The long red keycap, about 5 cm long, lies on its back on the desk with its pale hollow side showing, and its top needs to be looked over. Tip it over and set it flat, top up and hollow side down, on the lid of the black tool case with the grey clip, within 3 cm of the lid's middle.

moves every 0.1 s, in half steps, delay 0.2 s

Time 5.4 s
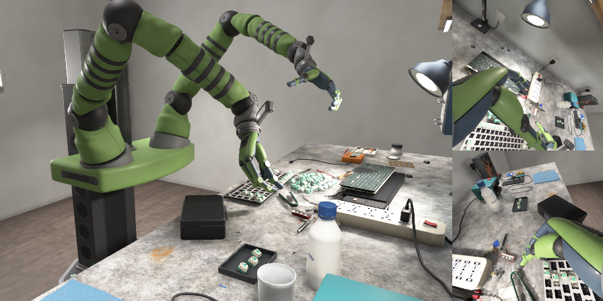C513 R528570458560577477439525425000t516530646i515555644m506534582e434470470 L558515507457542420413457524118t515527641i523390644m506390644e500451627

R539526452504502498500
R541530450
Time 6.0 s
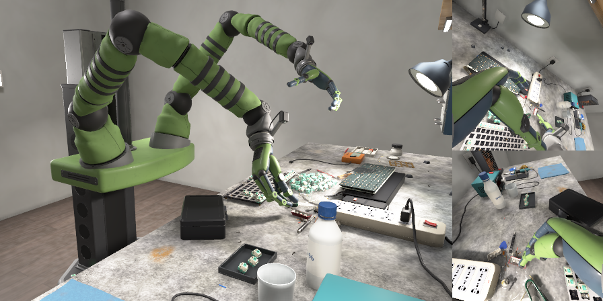C513 R536576448560577478438527426000t516530646i515555644m506534582e439477467 L558515507457542420413457524118t515527641i523390644m506390644e500451627

R503526497
R500514500
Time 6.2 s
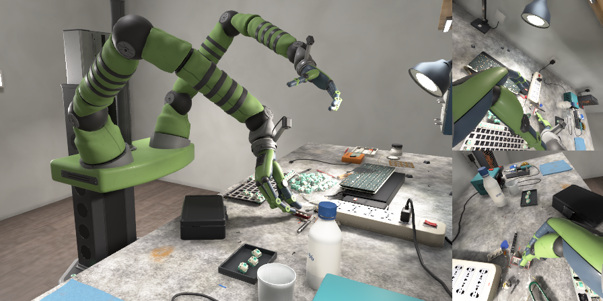C513 R537579447560577478438528426000t516530646i515555644m506534582e440480466 L558515507457542420413457524118t515527641i523390644m506390644e500451627

R499508502
Rt499497499
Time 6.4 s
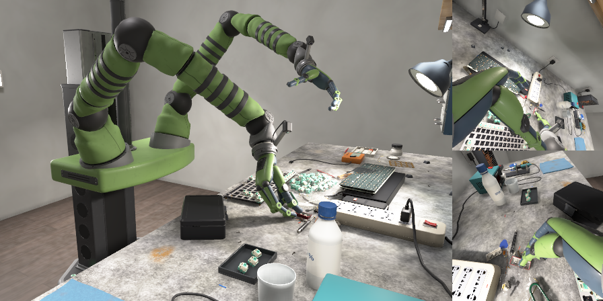C513 R538581446560576478438527426000t516530646i516553643m506534582e441481466 L558515507457542420413457524118t515527641i523390644m506390644e500451627

Ri499503501
Rt498499499i499497501
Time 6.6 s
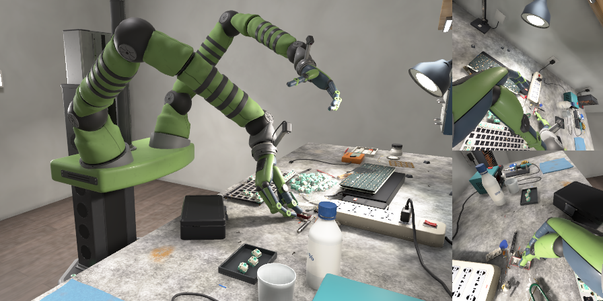C513 R538581446561576477438527426000t517530646i516552643m506534582e442481466 L558515507457542420413457524118t515527641i523390644m506390644e500451627

hold
Rt499500499i500497501
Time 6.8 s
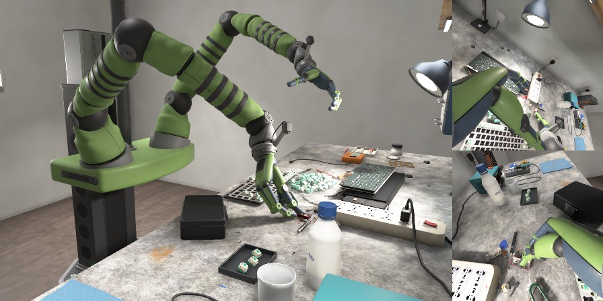C513 R538582446561576477438527426000t517530646i516552643m506534582e441481466 L558515507457542420413457524118t515527641i523390644m506390644e500451627

Ri500496501
Rt499503498i500499499
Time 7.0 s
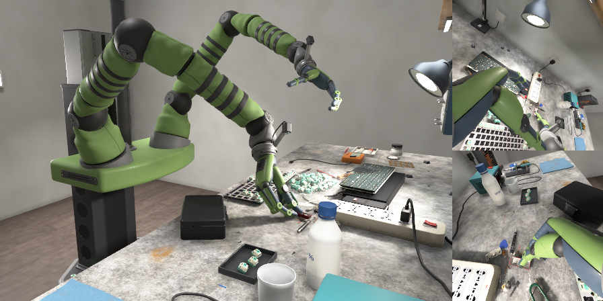C513 R538582446561576478438528426000t517530646i515548643m506534582e442481466 L558515507457542420413457524118t515527641i523390644m506390644e500451627

Rt498506499i500496498m500500497
Rt499507499i501496497
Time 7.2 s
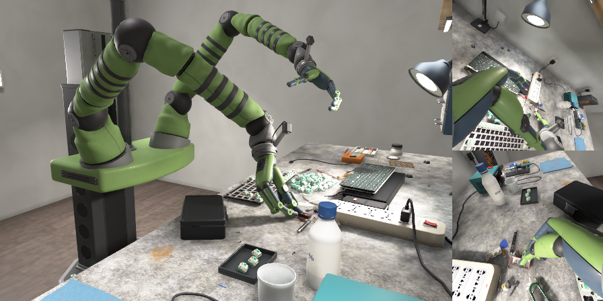C513 R538582446561576478438528426000t517531646i516546644m506534582e442482466 L558515507457542420413457524118t515527641i523390644m506390644e500451627

Rt498506499m500500496
Rm500500496
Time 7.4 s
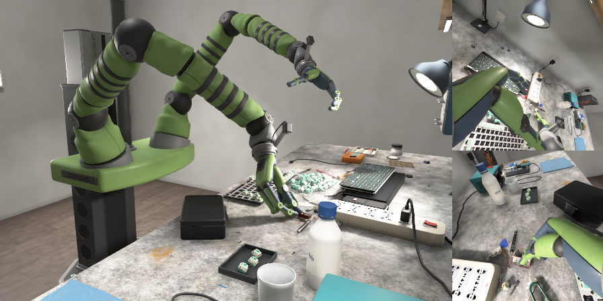C513 R538582446561576478438528426000t517532646i515547643m506535581e442482466 L558515507457542420413457524118t515527641i523390644m506390644e500451627

Rt498507500m501500496
hold
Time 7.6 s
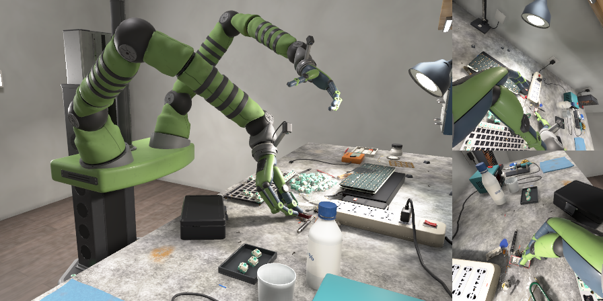C513 R538582446561576478438528426000t517532646i516546643m506535579e442482466 L558515507457542420413457524118t515527641i523390644m506390644e500451627

Rm500500496
hold
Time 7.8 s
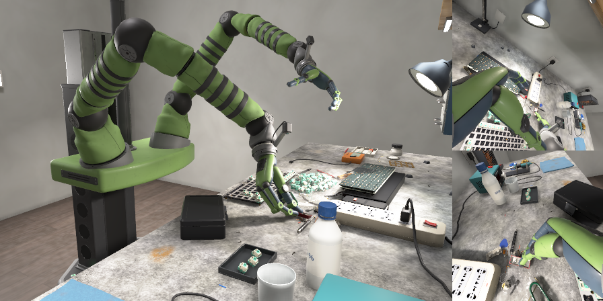C513 R538582446561576478438528426000t517532646i516546643m507535578e442482466 L558515507457542420413457524118t515527641i523390644m506390644e500451627

Rt498507500m500500496
R497502500m500500496
R497496500502498501500
R497488500m500500496
R497472500
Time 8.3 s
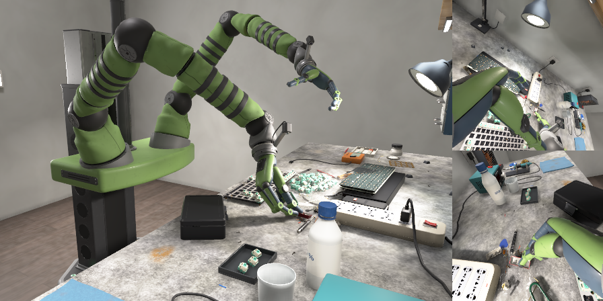C513 R538582446561576478438528426000t517531646i516546643m506535575e442482466 L558515507457542420413457524118t515527641i523390644m506390644e500451627

R497456500t499505500i500497499m501500496
R499448502t499502500i500499500
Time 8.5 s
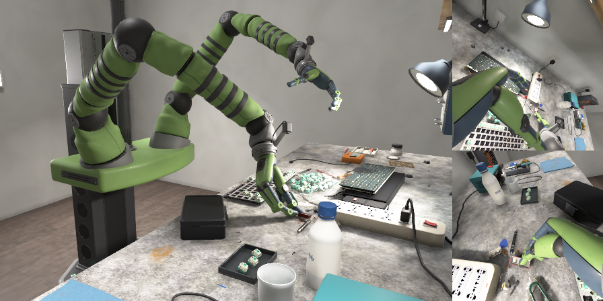C513 R538581446561577479439528426000t517532646i516546643m506535574e441481466 L559516507457542420413457524118t515527641i523390644m506390644e500451627

R499454502t499501500
R499470502i500498499m500500498
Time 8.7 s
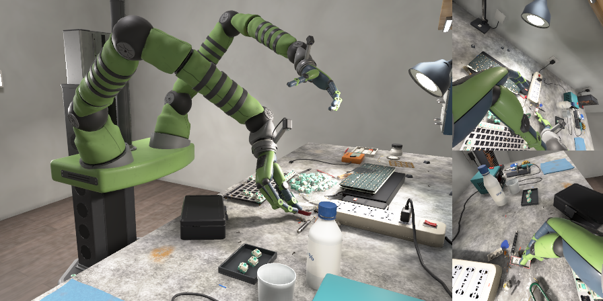C513 R538579446561577479439528426000t516533646i516547643m506535574e440480466 L558515507457542420413457524118t515527641i523390644m506390644e500451627

Ri500497499
hold
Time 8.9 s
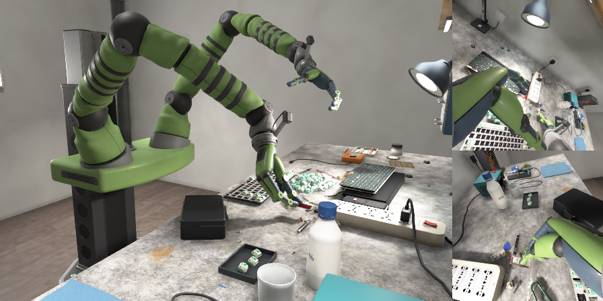C513 R538574446561577479439528426000t517533646i516547643m507535573e439478467 L558515507457542420413457524118t515527641i523390644m506390644e500451627

Rt499502500m500499499
hold
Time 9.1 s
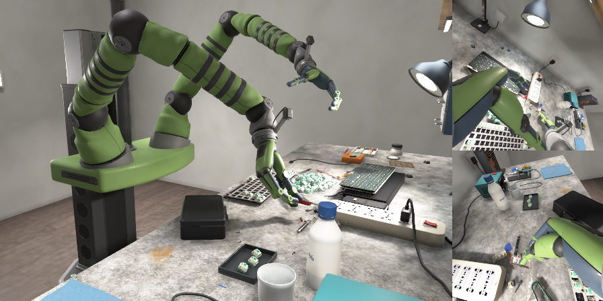C513 R538573446561577479439528426000t517532647i516547643m506535573e438477467 L558515507457542420413457524118t515527641i523390644m506390644e500451627

hold
R496498499495498503500e503506497
R493498496491496505500
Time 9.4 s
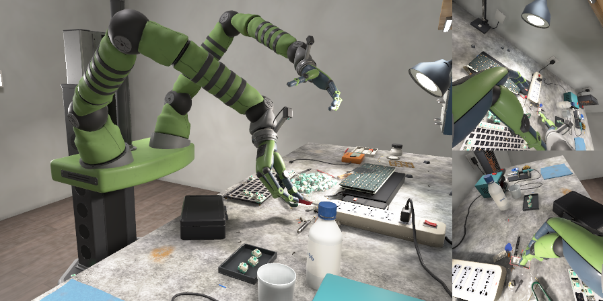C513 R538573446561577479439528426000t517532647i516547643m506534574e438477467 L558515507457542420413457524118t515527641i523390644m506390644e500451627

R488498495482492509500
R485498493476488511500
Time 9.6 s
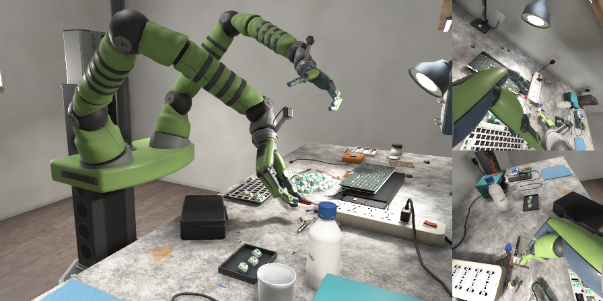C513 R537573446560577478439527425000t517532647i516547643m506534574e438477467 L558515507457542420413457524118t515527641i523390644m506390644e500451627

R481498492470484514500
R478500489466484516500
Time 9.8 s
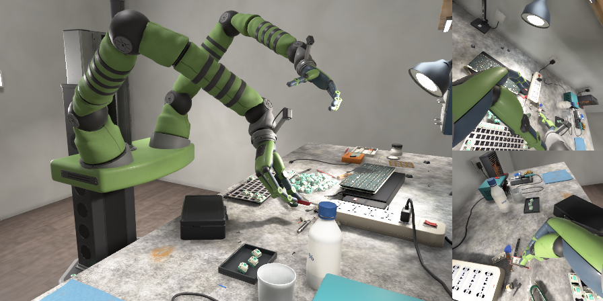C513 R537573445559577476440521423000t517532647i516547643m506534574e438477467 L558515507457542420413457524118t515527641i523390644m506390644e500451627

R473500488462482518500
R473502488459482518500
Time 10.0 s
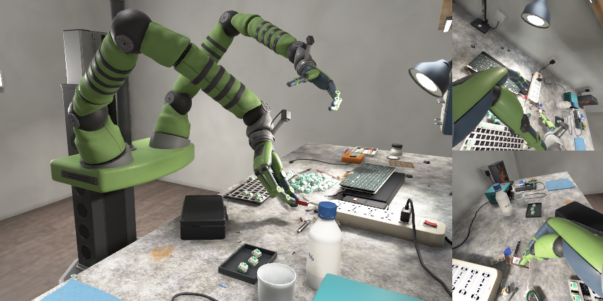C513 R535573444557577473442514420000t517532647i516547643m506534574e439476468 L558515507457542420413457524118t515527641i523390644m506390644e500451627

R473502488459482518500
R475502490461482520500
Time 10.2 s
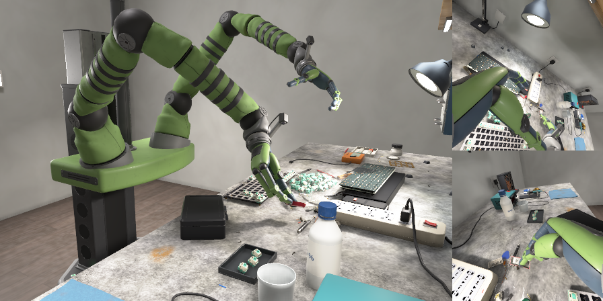C513 R533573443554577466447500415000t517532647i516547643m506534574e440476470 L558515507457542420413457524118t515527641i523390644m506390644e500451627

R475502490462482518500
R473502488462482518500
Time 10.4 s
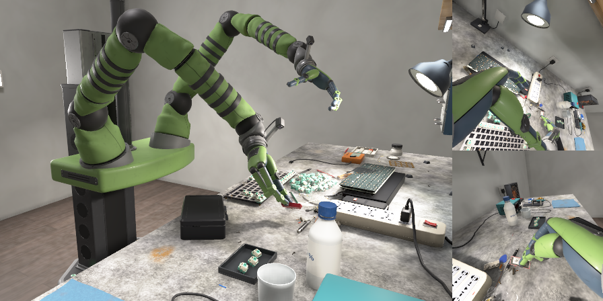C513 R531573441552576460452487413000t517532647i516547643m506534574e442476471 L558515507457542420413457524118t515527641i523390644m506390644e500451627

R473502488462482518500
R475502487461482520500
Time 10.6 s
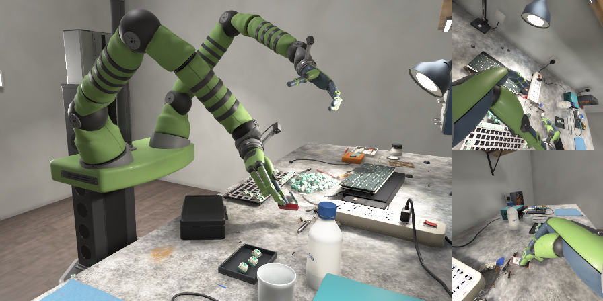C513 R528573440550574455458475413000t517532647i516547643m506534574e443476472 L558515507457542420413457524118t515527641i523390644m506390644e500451627

R476504491462482518500
R478504489466484516500
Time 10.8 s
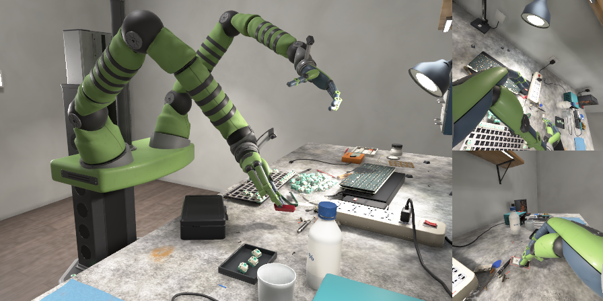C513 R526573439549571450464464414000t517532647i516547643m506534574e444476473 L558515507457542420413457524118t515527641i523390644m506390644e500451627

R478510489471486513500
R476516488476488511500e514522496
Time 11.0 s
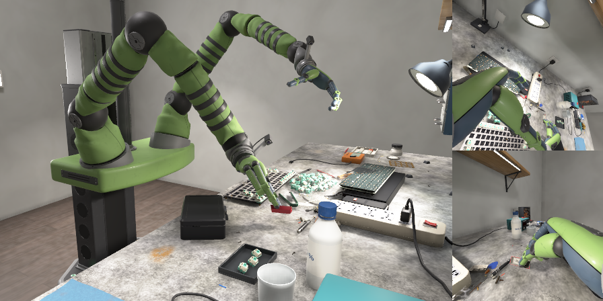C513 R524574437548568444471453417000t517532647i516547643m506534574e446476475 L558515507457542420413457524118t515527641i523390644m506390644e500451627

R475526487478490511500e515528491
R475530487482492509500
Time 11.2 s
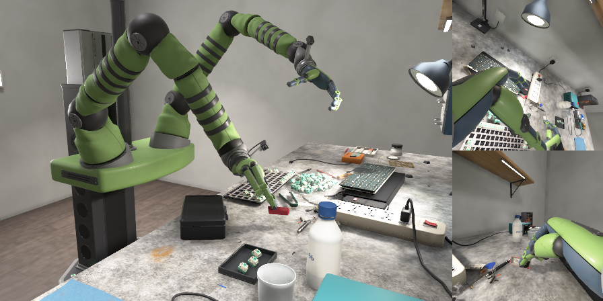C513 R523574436547565441476445420000t517532647i516547643m506534574e447477475 L558515507457542420413457524118t515527641i523390644m506390644e500451627

R479526488485494506500
R485518493490496502500
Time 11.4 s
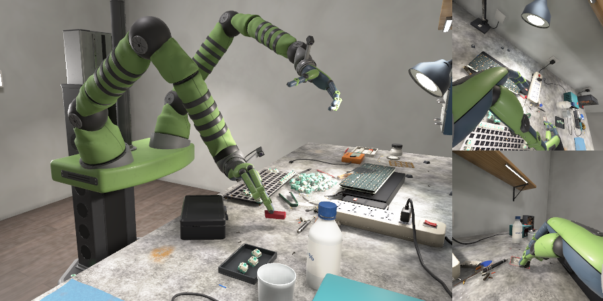C513 R521577435547563438481439423000t517532647i516547643m506534574e448479475 L558516507457542420413457524118t515527641i523390644m506390644e500451627

R490512497
R496504499i500498499m500500499
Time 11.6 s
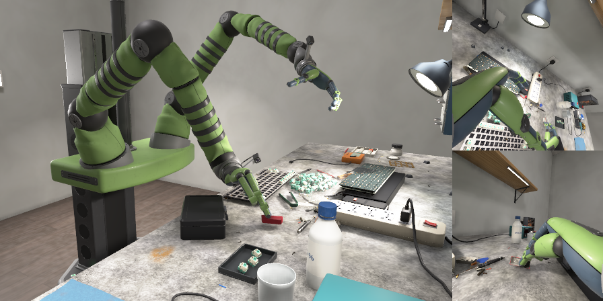C513 R519579434547561437483436425000t517532647i516547643m506534574e449481474 L558515507457542420413457524118t515527641i523390644m506390644e500451627

R500500497503500500500t500501500i500499500
R503498497508500499500t500499500i500501500m500500499
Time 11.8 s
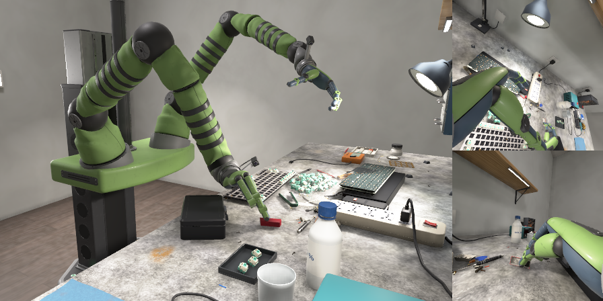C513 R518580434547561436484435426000t517532647i516547643m506534574e450483474 L558515507457542420413457524118t515527641i523390644m506390644e500451627

R503496497519500495500t500498500i500501500m500500499
R501496498530500491500t499497500i500502500m500500499
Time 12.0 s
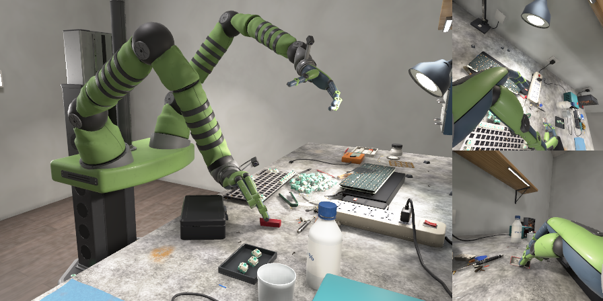C513 R518580433547561437483435425000t517532647i516547644m506534574e450483474 L558515507457542420413457524118t515527641i523390644m506390644e500451627

R500494500539500490500t499496500i500503500
R499494502544500490500t499493500i500508500m500500501
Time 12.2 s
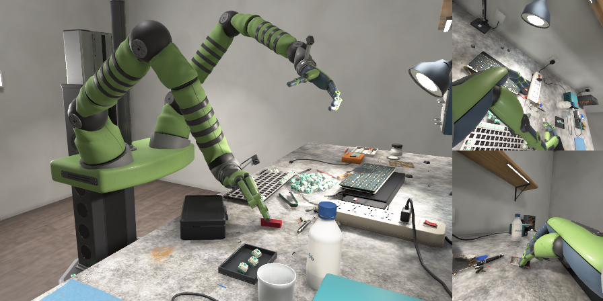C513 R519580433548564440483440422000t517531647i516548643m506534574e449482473 L558515507457542420413457524118t515527641i523390644m506390644e500451627

R499492502544500490500t498492500i499509500m500500503
R499488504543500489500t498492500i500506500m500499504
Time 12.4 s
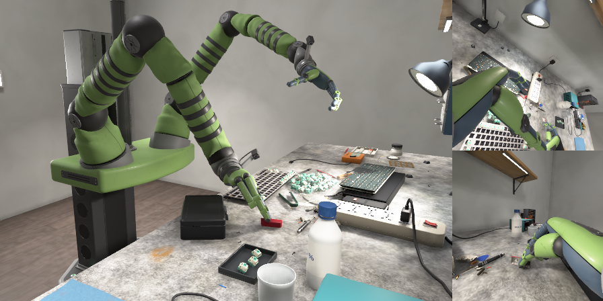C513 R519580434550569448481450416000t517530647i516550643m506534574e445479471 L558515507457542420413457524118t515527641i523390644m506390644e500451627

R499484507540500489500t497494500m500499504
R501480511536498491500t498499500m500500503
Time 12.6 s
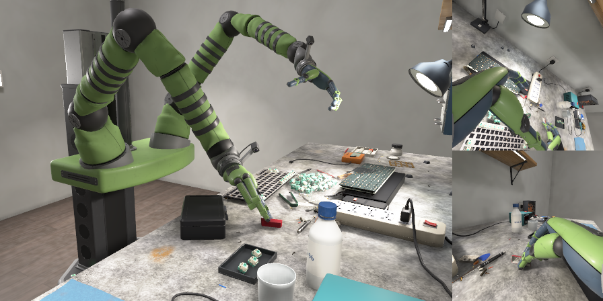C513 R519580434552574457479462410005t517525647i515556643m506534576e440476470 L558515507457542420413457524118t515527641i523390644m506390644e500451627

R500484510525498495500t499502500
Rt499503499i499500500m500501503
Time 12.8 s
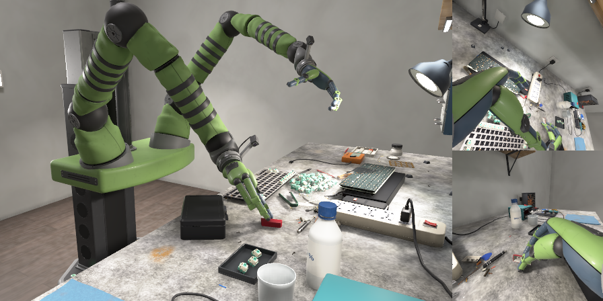C513 R519579435555576465478473406008t516522647i516557643m506533578e435473469 L558515507457542420413457524118t515527641i523390644m506390644e500451627

R499496504506500499500
hold
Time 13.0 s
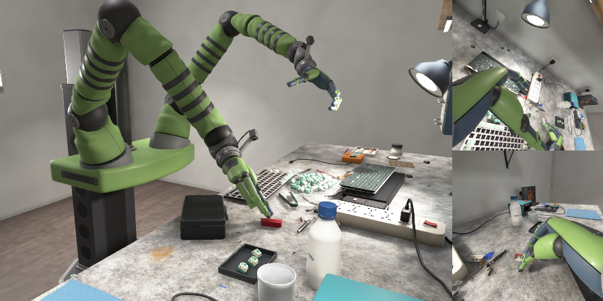C513 R520578436556578471479480404007t516523647i516557643m506533579e432470468 L558515507457542420413457524118t515527641i523390644m506390644e500451627

hold
Rt499498499
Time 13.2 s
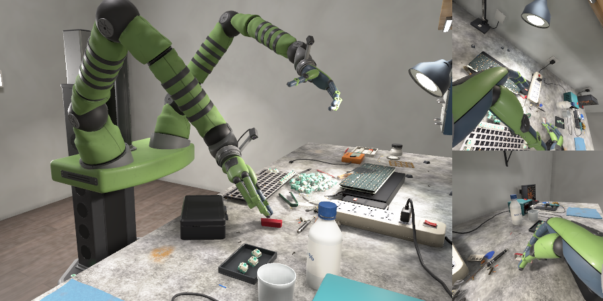C513 R520578437556578472479481404004t516526646i515558643m506534580e431470468 L558515507457542420413457524118t515527641i523390644m506390644e500451627

R500500500
R500502500498500499500m500500502
R500504503
R502502507
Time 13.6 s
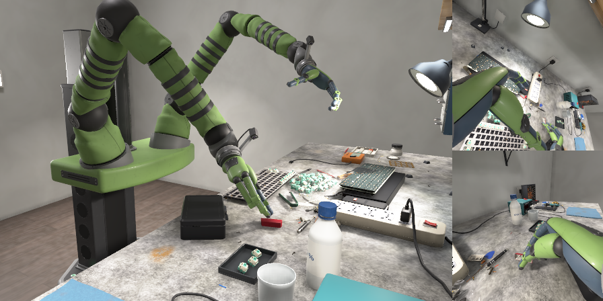C513 R520578437556578472478482404003t516527646i515558644m506534580e431470468 L558515507457542420413457524118t515527641i523390644m506390644e500451627

R502500510
R503500513
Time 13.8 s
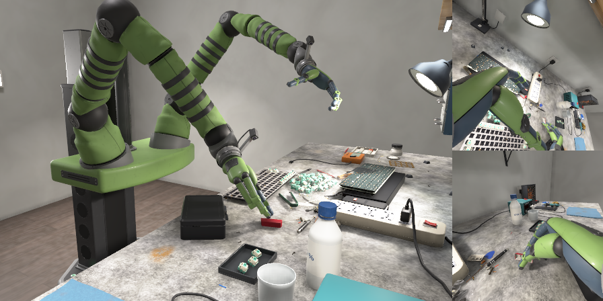C513 R520578437556578472478481404003t516527646i515558644m506534580e431470468 L558515507457542420413457524118t515527641i523390644m506390644e500451627

R501500514m500500502
R501502514
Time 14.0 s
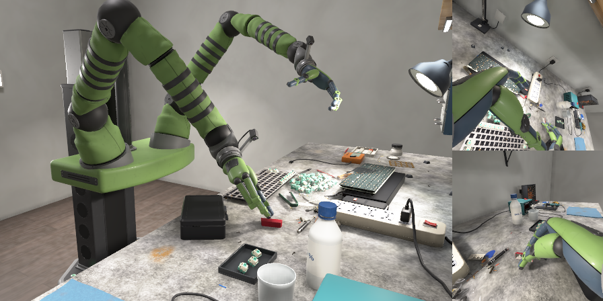C513 R520578437556578472478481404003t516527646i515558644m506533580e432470468 L558515507457542420413457524118t515527641i523390644m506390644e500451627

R501504514
R501506514
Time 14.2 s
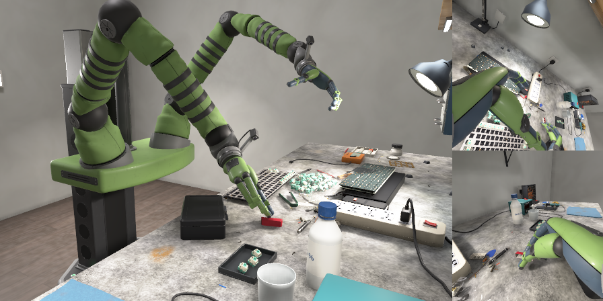C513 R520578438557578472478481404003t516527646i515558643m506533580e432470468 L558515507457542420413457524118t515527641i523390644m506390644e500451627

R501498514503500500500i500500501
R500484513506500499500
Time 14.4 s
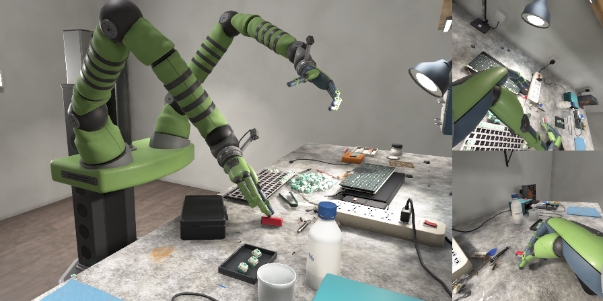C513 R521578439557577472478481404003t516527646i515557643m506533581e433470469 L558515507457542420413457524118t515527641i523390644m506390644e500451627

R491472505510500498500t499492498i500504500
R474470494515500497500i500505500
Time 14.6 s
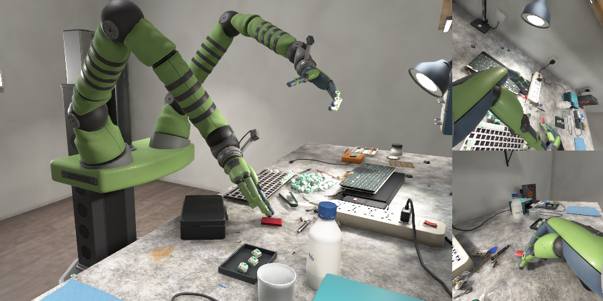C513 R521579440556578472478481404003t516527646i515557643m506533581e433471469 L558515507457542420413457524118t515527641i523390644m506390644e500451627

R458478481517500498500
R452484476517498498500
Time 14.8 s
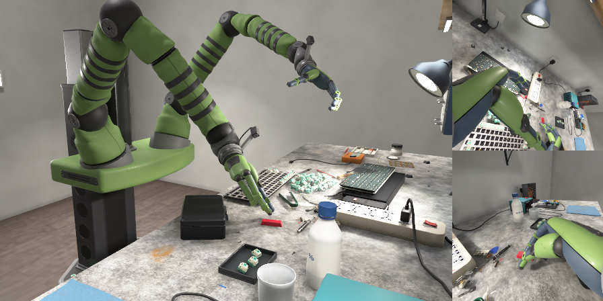C513 R521577441557578474478484404004t517527646i515558644m506533581e432469469 L558515507457542420413457524118t515527641i523390644m506390644e500451627

R453492475514498499500
R461494478511498499500t499492498
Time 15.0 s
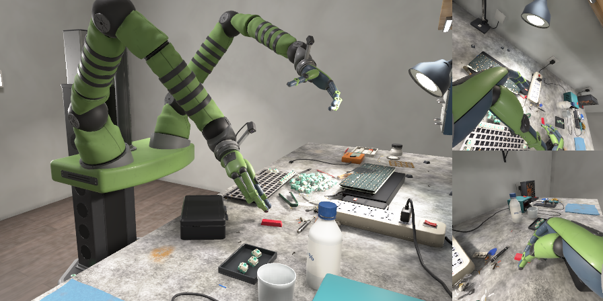C513 R518575440557579478478488403006t517527646i515562644m506533581e427466469 L558515507457542420413457524118t515527641i523390644m506390644e500451627

R471496484508500499500
hold
